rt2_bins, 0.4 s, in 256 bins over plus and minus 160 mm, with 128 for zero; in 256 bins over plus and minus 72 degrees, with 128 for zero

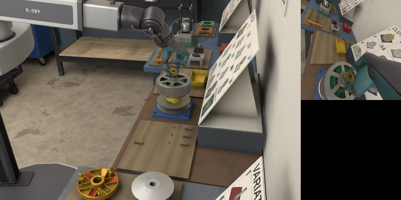R 682 -13 164, -6 -4 -100, 82 57 -7, 7, tips 14 27 122, 17 66 123, 7 32 74, -8 29 68, -16 30 59. Base. Camera 606 -1083 660, -1 87 -50, 100 -1 -4

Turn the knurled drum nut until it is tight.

0 129 128 128 129 129 42 255 129 128 128 128 128 128 128 128 127 128 128 127 127 129 127 128 128 128
